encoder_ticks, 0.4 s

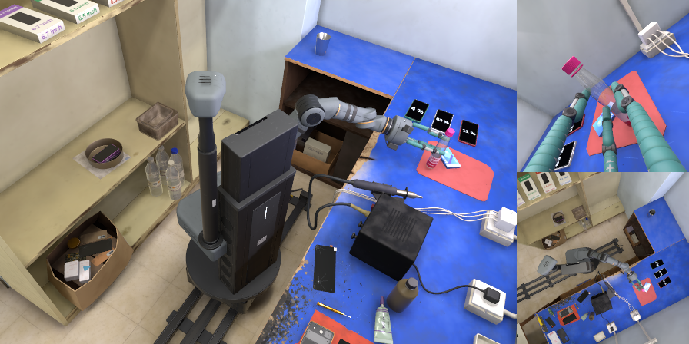R joints 97 24 27 86 -122 36 -69, -412 -637 870, -86 -49 -14, -50 87 -1, 49. Torso joints 351. Base. Camera -676 608 1835, 46 -49 -74, -67 -74 7
3146,2326,2353,3023,661,2463,1267,49,351,0,0,2048

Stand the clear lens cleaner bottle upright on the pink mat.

3144,2329,2359,3038,628,2472,1301,40,351,0,0,2048
